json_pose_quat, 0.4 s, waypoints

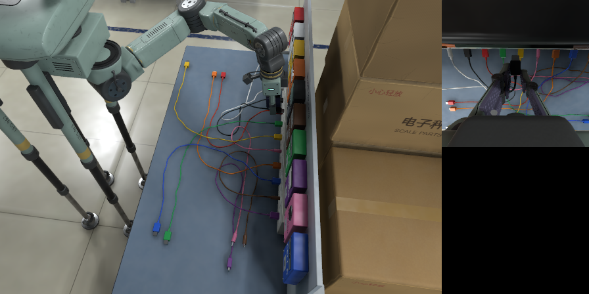R 766 1 186, 16 0 -99, 1 -100 0, 19. Base. Camera 693 -717 975, -8 56 -82, 99 14 0
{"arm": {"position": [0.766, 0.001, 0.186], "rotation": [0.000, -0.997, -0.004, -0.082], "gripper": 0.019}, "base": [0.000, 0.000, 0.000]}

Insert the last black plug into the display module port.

{"arm": {"position": [0.770, 0.002, 0.185], "rotation": [0.001, -0.996, -0.004, -0.087], "gripper": 0.000}, "base": [0.000, 0.000, -0.001]}
